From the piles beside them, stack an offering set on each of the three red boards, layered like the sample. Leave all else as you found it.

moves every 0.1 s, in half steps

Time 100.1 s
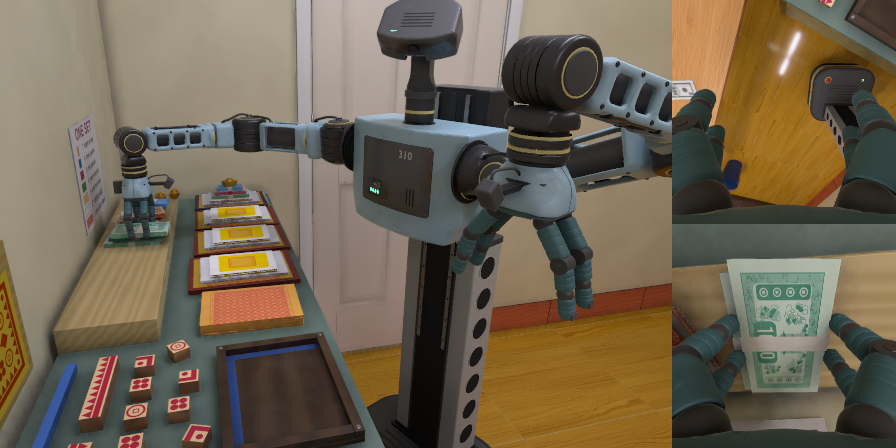C519 R378606541500600500519500402073t519456631i519545631m481545631r481455631e444552579 L553557371500600500437500578112t519566631i519434631m481434631r481566631e617523406

Rt500505500i500491500m500492500r500510500
hold
R504496501r500509500
R516476498
R534458490
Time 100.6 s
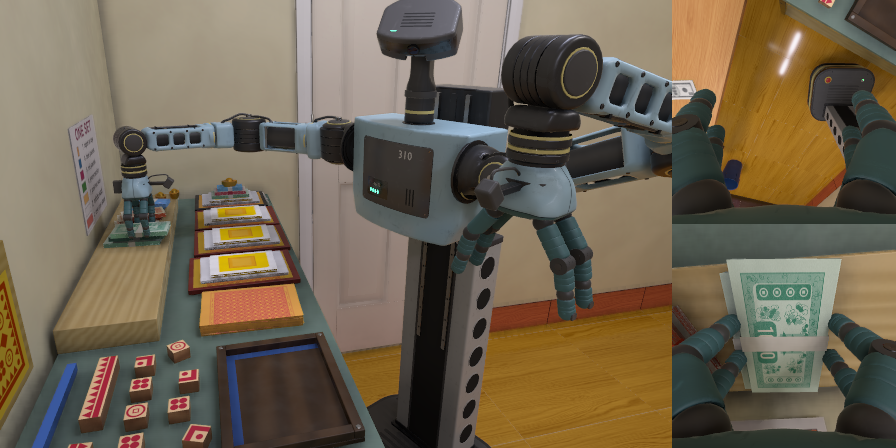C519 R378605541501600500519500402072t519456631i519545631m481545631r481456631e444552580 L552557371500600500437500578112t519566631i519434631m481434631r481566631e617523406

R569458478
R601470469499498502500
R623486461500496500500
R633494458
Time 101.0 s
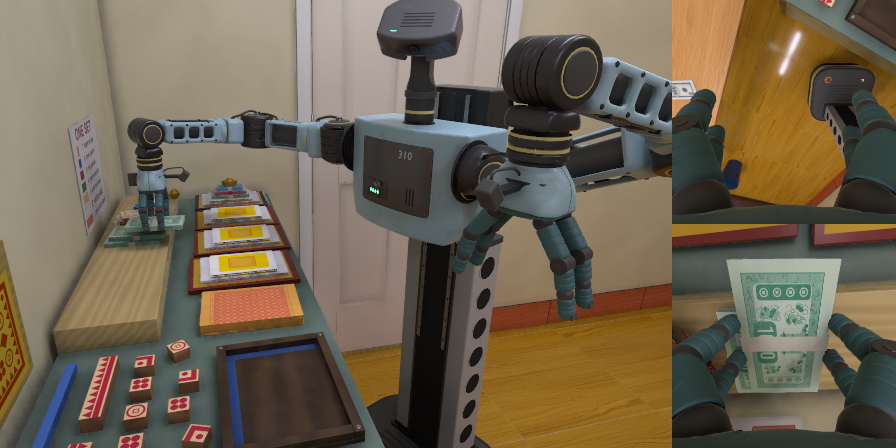C519 R389600537499600500520500402072t519456631i519545631m481545631r481456631e449551588 L553557371500600500437500578112t519566631i519434631m481434631r481566631e617523406

R635498457501496498500
R637500458499496497500
R637502458499494497500
R637506458
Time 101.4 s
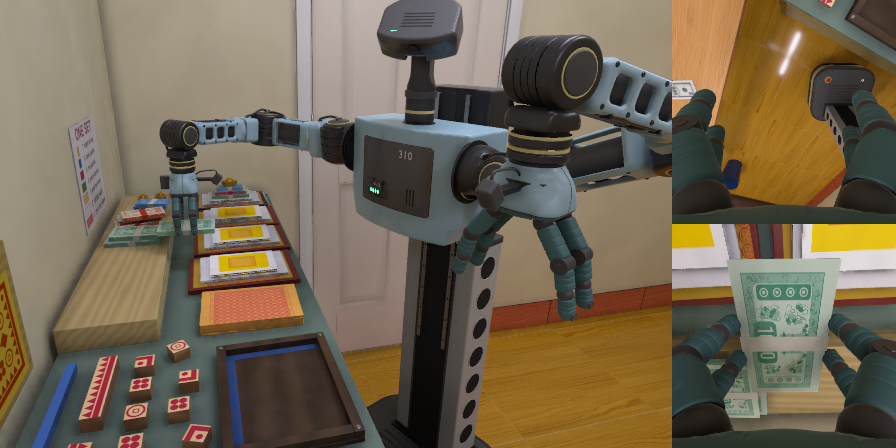C519 R414600529499600500522500403072t519456631i519545631m481545631r481456631e455550594 L553557371500600500437500578112t519566631i519434631m481434631r481566631e617522406

R635518457499496497500
R630532459499496497500
R621550462
R608560466499496497500
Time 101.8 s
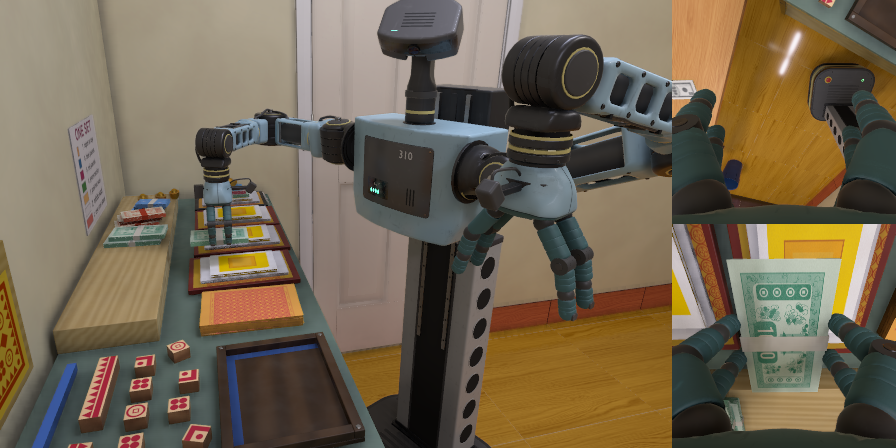C519 R435604522499600500524501403072t519456631i519545631m481545631r481456631e456551596 L553557371500600500437500578112t519566631i519434631m481434631r481566631e617522406

R583564475
R559560482
R533546492
R516532498
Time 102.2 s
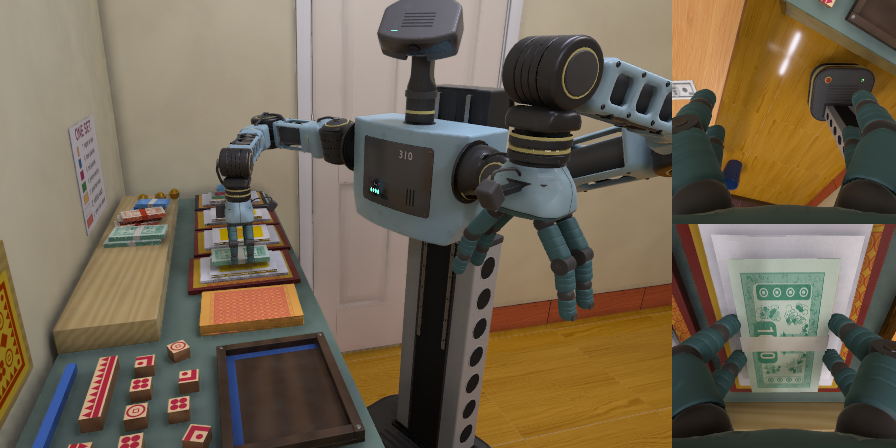C519 R446614519499600500526500403072t519456631i519545631m481545631r481456631e455552594 L553557371500600500437500578112t519566631i519434631m481434631r481566631e617522406

R506516500
hold
hold
hold
R501502503t500503500i500494500m500494500r500506500
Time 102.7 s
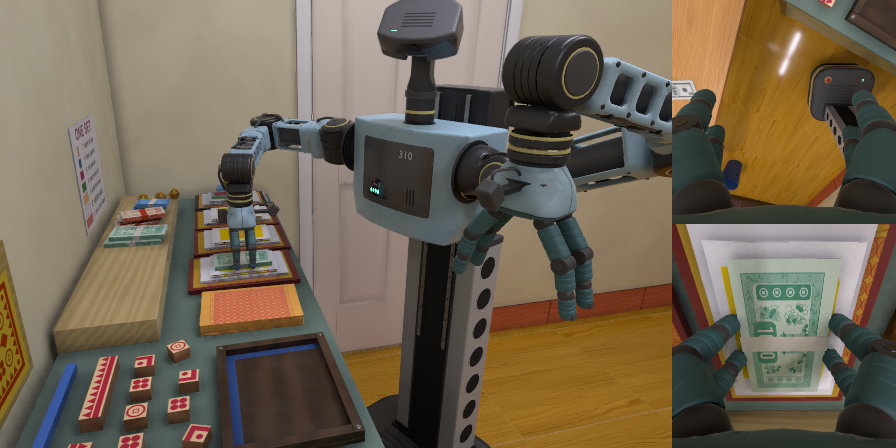C519 R447616519500600500526500403072t519456631i519545631m481545631r481456631e455553594 L553557371500600500437500578112t519566631i519434631m481434631r481566631e617522406

Rt500501500i500498500m500498500r500502500
Rt500499500i500501500m500501500r500499500
R502496501t500497500i500503500m500503500r500497500
R500464500t500495500i500505500m500505500r500495500
R498426499t500491500i500509500m500509500r500491500
R491394496t500493500i500506500m500506500r500493500
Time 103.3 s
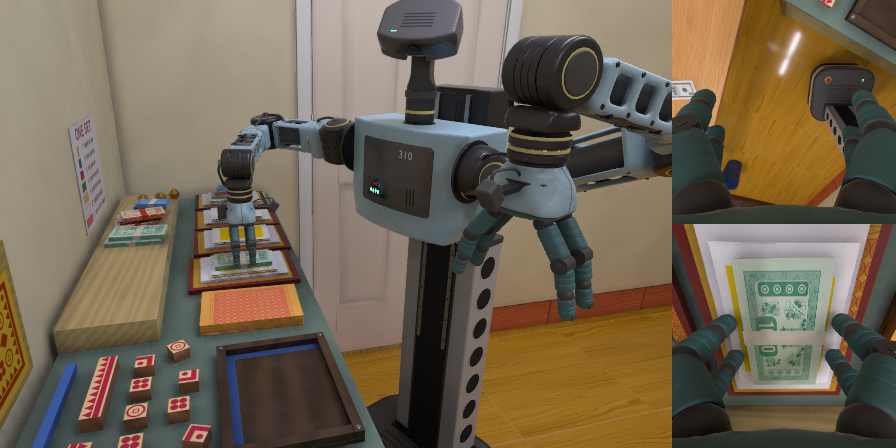C519 R447614519500600500526500403080t519452631i519548631m481548631r481453631e455552595 L553557371500600500437500578112t519566631i519434631m481434631r481566631e617522406

R480380490t500496500
R456392476500502500500e469482464 Le500500500
R430412459
R406446445500504500500
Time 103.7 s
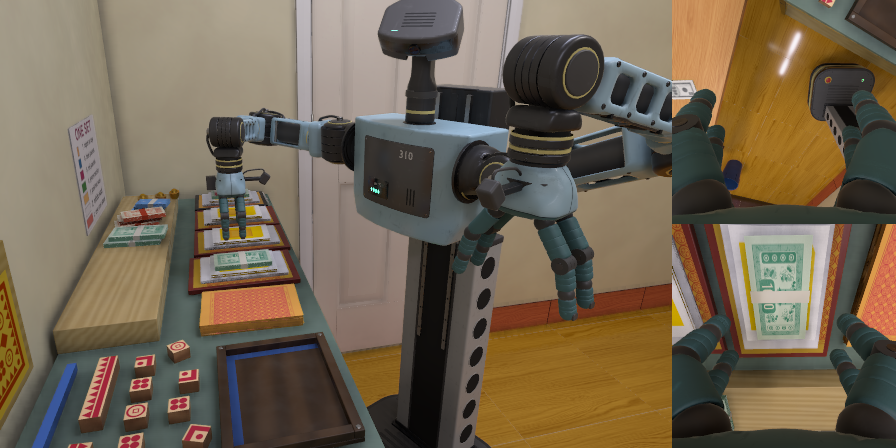C519 R442596516500600500525500403090t519447631i519553631m481553631r481447631e451549590 L553557371500600500437500578112t519566631i519434631m481434631r481566631e617522406

R393472438500504500500
R386490435500506500500
R383498432499506502500
R383504432499506502500e460492405
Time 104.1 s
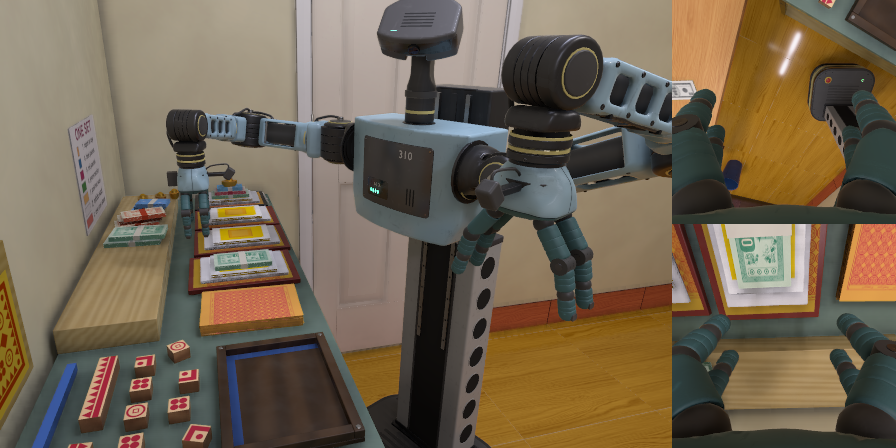C519 R425591506501600500523500403090t519447631i519553631m481553631r481447631e443549577 L553557371500600500437500578112t519566631i519434631m481434631r481566631e617523406

R383508432
R390514437499504504500
R400520443499504504500
R431516462
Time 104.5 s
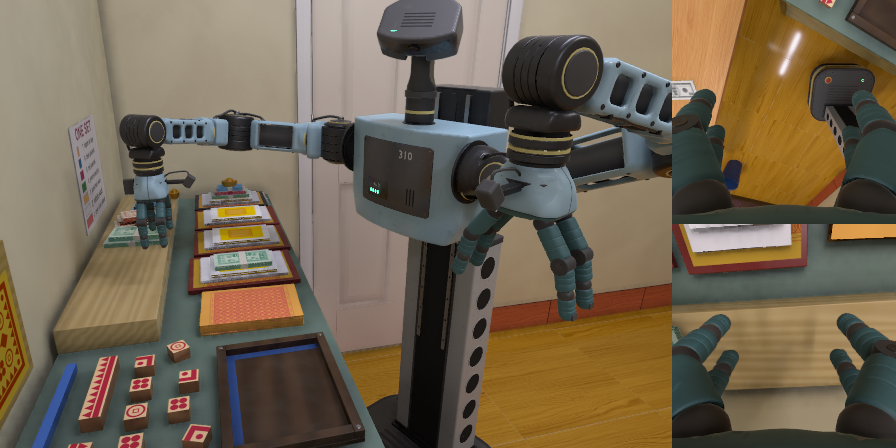C519 R404593493502600500520500402090t519447631i519553631m481553631r481447631e438548561 L553557371500600500437500578112t519566631i519434631m481434631r481566631e617523406

R464510481500502504500
hold
hold
hold
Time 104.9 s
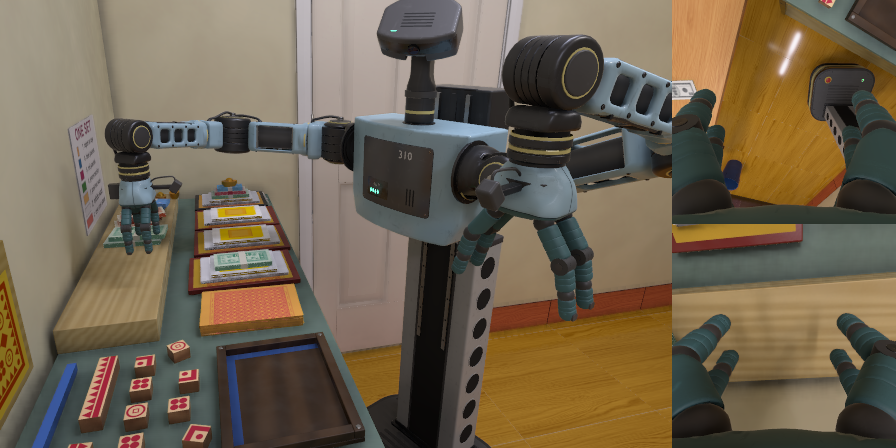C519 R399594491500600500519500402090t519447631i519553631m481553631r481447631e437548557 L553557371500600500437500578112t519566631i519434631m481434631r481566631e618523406

hold
B499497500
B495489500
B489476501
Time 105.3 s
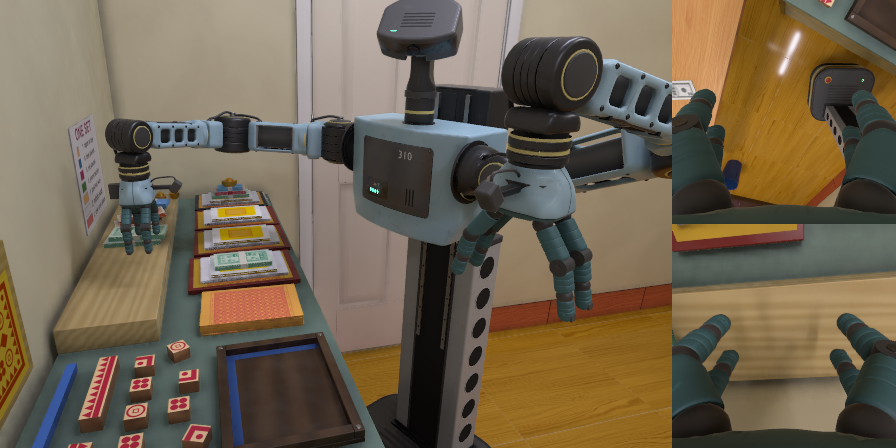C519 R399594492500600501519501402090t519447631i519553631m481553631r481447631e437548558 L552557371500600501437499578112t519566631i519434631m481434631r481566631e617523408

B484464501
B480454502
B477447502
B475443502
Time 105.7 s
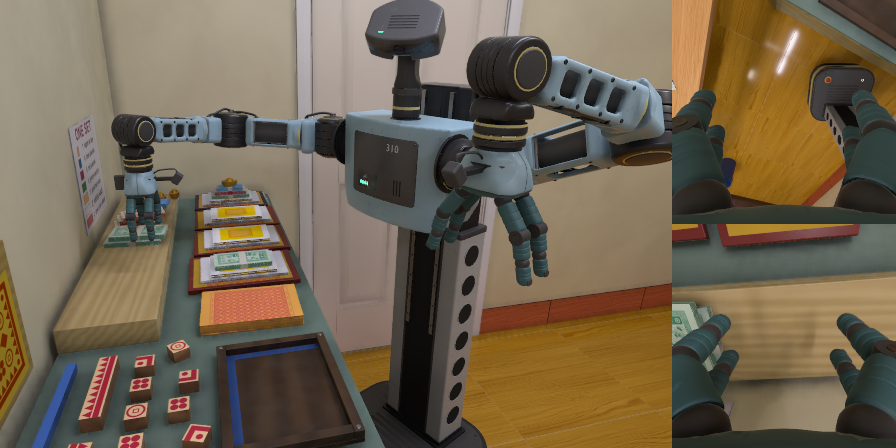C519 R393594511500600500519500402090t519447631i519553631m481553631r481447631e431548577 L548556392500600500437500578112t519566631i519434631m481434631r481566631e612523428

B475442502
B475444502
B477449502
B481457501
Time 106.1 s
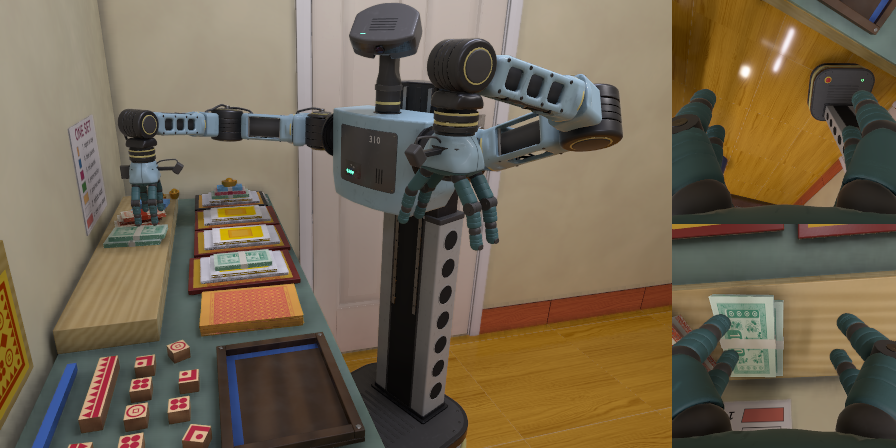C519 R387594533500600500520500402090t519447631i519553631m481553631r481447631e424548601 L542557414500600500436500577112t519566631i519434631m481434631r481566631e606523453

B485466501
B490478500
B496490500
hold
